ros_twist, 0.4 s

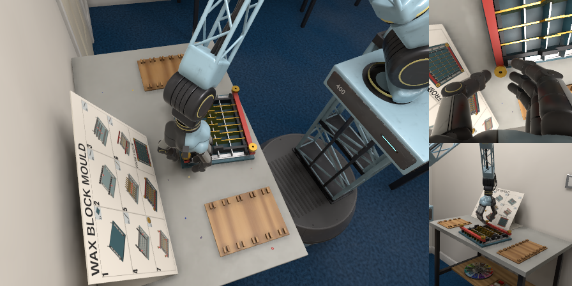R 655 -99 868, 0 -1 -100, -87 50 0, 38, tips 0 -32 176, 30 30 178, 0 29 178, -30 29 178. Camera 836 243 1610, -32 -40 -86, -88 46 11

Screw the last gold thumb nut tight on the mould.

twist: {linear: {x: 0.002, y: -0.002, z: -0.004}, angular: {x: 0.00, y: 0.00, z: 0.00}}
gripper: {position: 0.014}
thumb: {thumb_x: 0.000, thumb_y: 0.032, thumb_z: 0.000}
index: {index_x: 0.000, index_y: -0.033, index_z: 0.000}
middle: {middle_x: 0.000, middle_y: -0.034, middle_z: 0.000}
ring: {ring_x: 0.000, ring_y: -0.031, ring_z: 0.000}
